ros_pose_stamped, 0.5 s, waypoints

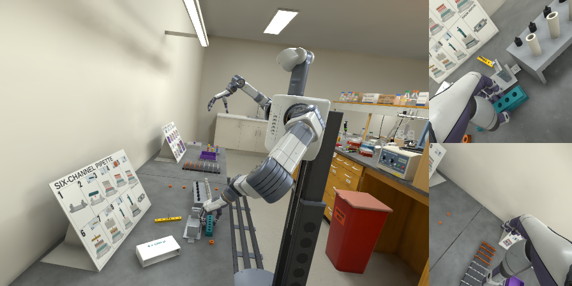R 376 -409 462, 0 0 -100, 100 0 0, 96, tips 15 -12 123, 21 106 124, 4 106 125, -13 107 122, -28 104 102. L 376 162 17, 0 0 -100, -100 9 0, 24, tips 16 -28 124, 21 -68 125, 4 -67 125, -13 -66 122, -28 -65 109. Base. Camera 434 1026 565, -4 -98 -22, -99 2 12
right_pose: {position: {x: 0.3757, y: -0.4089, z: 0.4621}, orientation: {x: 0.707, y: 0.707, z: 0.000, w: 0.000}}
right_gripper: {position: 0.0960}
right_thumb: {thumb_x: 0.0149, thumb_y: -0.0120, thumb_z: 0.1231}
right_index: {index_x: 0.0211, index_y: 0.1056, index_z: 0.1242}
right_middle: {middle_x: 0.0039, middle_y: 0.1063, middle_z: 0.1253}
right_ring: {ring_x: -0.0126, ring_y: 0.1067, ring_z: 0.1216}
right_little: {little_x: -0.0282, little_y: 0.1044, little_z: 0.1022}
left_pose: {position: {x: 0.3763, y: 0.1617, z: 0.0169}, orientation: {x: 0.675, y: -0.738, z: -0.001, w: 0.002}}
left_gripper: {position: 0.0243}
left_thumb: {thumb_x: 0.0161, thumb_y: -0.0283, thumb_z: 0.1241}
left_index: {index_x: 0.0210, index_y: -0.0678, index_z: 0.1254}
left_middle: {middle_x: 0.0037, middle_y: -0.0675, middle_z: 0.1251}
left_ring: {ring_x: -0.0130, ring_y: -0.0665, ring_z: 0.1219}
left_little: {little_x: -0.0279, little_y: -0.0650, little_z: 0.1095}
base: {forward: 0.0000, left: 0.0000, turn_left: 0.000}

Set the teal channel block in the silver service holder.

right_pose: {position: {x: 0.3759, y: -0.4089, z: 0.4621}, orientation: {x: 0.707, y: 0.707, z: 0.000, w: 0.000}}
left_pose: {position: {x: 0.3784, y: 0.1624, z: 0.0601}, orientation: {x: 0.675, y: -0.738, z: -0.002, w: 0.002}}
left_gripper: {position: 0.0095}
left_thumb: {thumb_x: 0.0182, thumb_y: -0.0550, thumb_z: 0.1141}
left_index: {index_x: 0.0204, index_y: -0.0518, index_z: 0.1202}
left_middle: {middle_x: 0.0039, middle_y: -0.0605, middle_z: 0.1231}
left_ring: {ring_x: -0.0126, ring_y: -0.0623, ring_z: 0.1210}
left_little: {little_x: -0.0278, little_y: -0.0648, little_z: 0.1095}
